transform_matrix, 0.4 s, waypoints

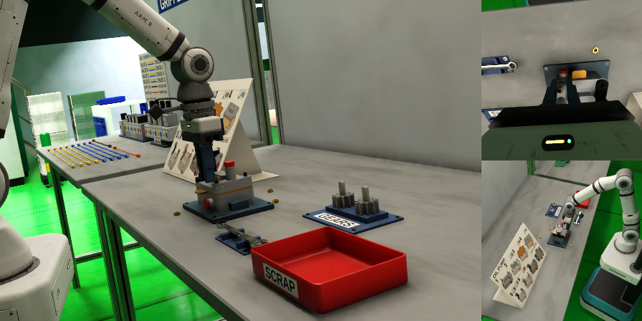R 466 139 90, -1 0 -100, -26 97 0, 18. Camera 355 -971 301, 16 97 -17, 97 -18 -13
matrix: -0.966 -0.258 -0.010 0.466 -0.258 0.966 -0.001 0.139 0.010 0.002 -1.000 0.090; gripper: 0.018

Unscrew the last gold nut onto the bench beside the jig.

matrix: -0.966 -0.259 -0.001 0.469 -0.259 0.966 0.005 0.129 0.000 0.005 -1.000 0.089; gripper: 0.017
